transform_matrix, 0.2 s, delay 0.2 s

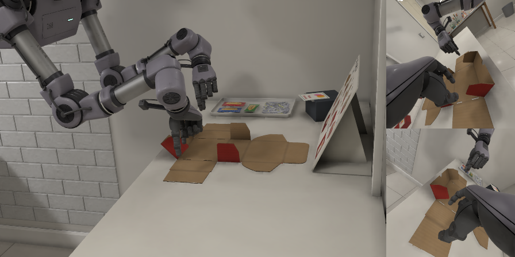R 507 -172 80, 0 0 -100, -2 100 0, 46, tips 15 5 124, 24 89 125, 5 44 74, -11 40 66, -27 37 59. L 496 93 111, 15 -23 -96, -26 93 -26, 12, tips 15 -27 125, 22 -66 126, 5 -43 74, -11 -40 65, -27 -38 59. Base. Camera 931 -1390 588, -29 90 -34, 96 28 -8
right matrix: -1.000 -0.018 -0.004 0.507 -0.018 1.000 -0.002 -0.172 0.004 -0.002 -1.000 0.080; gripper: 0.046; thumb: 0.015 0.005 0.124; index: 0.024 0.089 0.125; middle: 0.005 0.044 0.074; ring: -0.011 0.040 0.066; little: -0.027 0.037 0.059
left matrix: -0.952 -0.264 0.153 0.496 -0.294 0.929 -0.226 0.093 -0.082 -0.260 -0.962 0.111; gripper: 0.012; thumb: 0.015 -0.027 0.125; index: 0.022 -0.066 0.126; middle: 0.005 -0.043 0.074; ring: -0.011 -0.040 0.065; little: -0.027 -0.038 0.059
base: 0.000 0.000 0.000

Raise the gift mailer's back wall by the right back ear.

right matrix: -0.985 0.112 0.132 0.542 0.134 0.975 0.179 -0.140 -0.109 0.194 -0.975 0.096; gripper: 0.030; thumb: 0.015 0.016 0.124; index: 0.023 0.075 0.125; middle: 0.005 0.044 0.073
left matrix: -0.990 -0.125 0.060 0.504 -0.131 0.987 -0.097 0.127 -0.047 -0.104 -0.993 0.093; gripper: 0.029; thumb: 0.015 -0.014 0.125; index: 0.023 -0.078 0.126; ring: -0.012 -0.040 0.066
